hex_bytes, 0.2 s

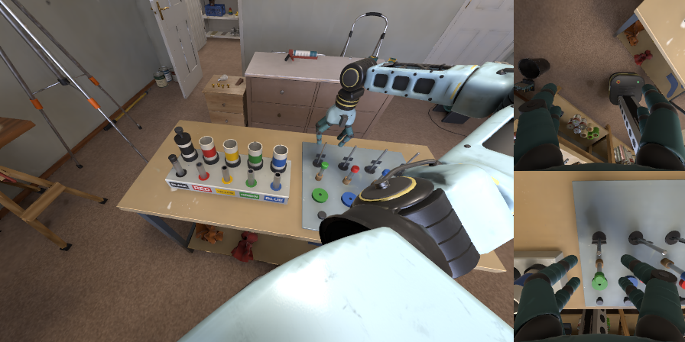R 266 419 475, 0 100 0, 99 0 -16, 58, tips 18 -37 131, 19 37 131, -19 37 131, -19 -37 131. L -520 266 33, 0 100 0, 81 0 58, 112, tips 19 66 131, 19 -66 131, -19 -66 131, -19 66 131. Base. Head -35 52. Camera 590, 0 79 62, 100 0 0

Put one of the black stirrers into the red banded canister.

7FA7FE83680080080079A800800800800800800800800800800800800800800800800800800000800800800800800800800800800800800800800800800800800
